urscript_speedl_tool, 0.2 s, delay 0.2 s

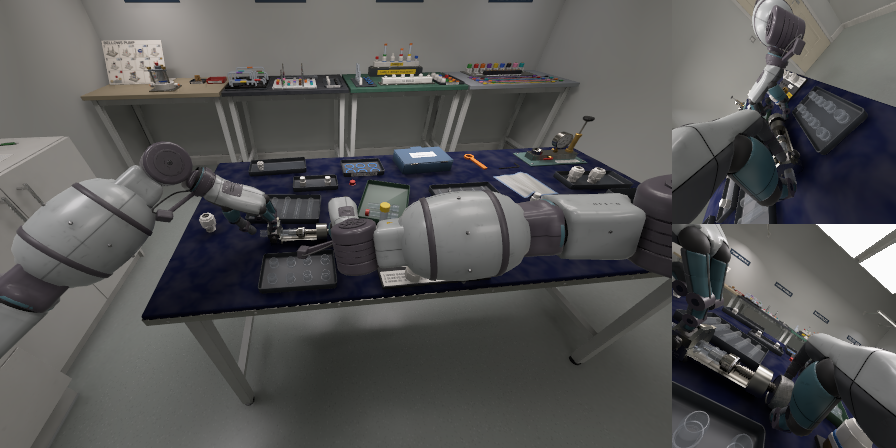R 9 470 535, -1 88 47, -3 -47 88, 30, tips 21 23 153, 22 92 155, 9 56 79. L -196 445 514, 11 95 28, -99 13 -3, 17, tips 21 -32 153, 23 -84 155, 9 -55 93. Base. Head -1 40. Camera 506, 0 64 77, 100 0 0

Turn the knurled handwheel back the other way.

speedl(in_tool([-0.001, -0.004, 0.002, 0.01, 0.00, 0.00]), a=5) # right
rq_move(189) # right
set_thumb([0.001, -0.032, 0.004]) # right
set_index([0.001, 0.032, 0.005]) # right
set_middle([0.000, 0.000, 0.000]) # right
speedl(in_tool([0.000, 0.000, 0.000, 0.00, 0.00, 0.00]), a=5) # left
rq_move(222) # left
set_thumb([0.000, 0.000, 0.000]) # left
set_index([0.000, 0.000, 0.000]) # left
set_middle([0.000, 0.000, 0.000]) # left
set_base([0.000, 0.000, 0.00])
set_head([0.00, 0.00])
